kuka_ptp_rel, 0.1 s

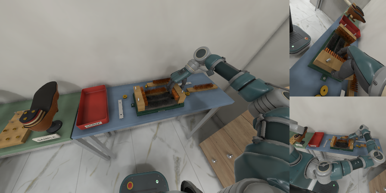R joints 79 57 -74 80 118 -86 -75, 537 -246 880, 0 0 -100, -12 99 0, 52, tips 15 14 125, 24 80 126, 7 80 126, -10 40 59, -21 39 54. Torso joints 580. Base. Camera 132 -13 1299, 66 -7 -75, -11 -99 0

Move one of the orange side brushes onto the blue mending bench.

PTP_REL {A1 0.27, A2 0.02, A3 0.13, A4 0.01, A5 0.06, A6 -0.31, A7 0.21}
GRIP(36.9)
